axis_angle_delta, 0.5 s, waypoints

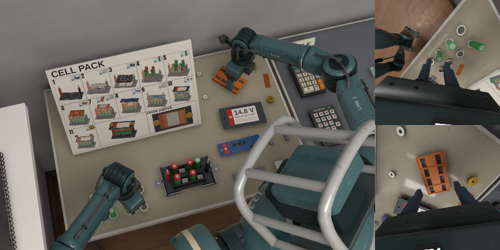R 591 -220 840, 0 0 -100, 46 -89 0, 78. L 346 280 894, -1 0 -100, 95 30 -1, 30. Base. Camera -48 318 2144, 39 -21 -90, -46 -89 2

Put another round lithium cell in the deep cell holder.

right position: 0.0 0.0 0.0
left position: 0.0 0.6 -0.3; rotation: 0.06 -0.08 0.99 0.7
base: 0.0 0.0 0.0
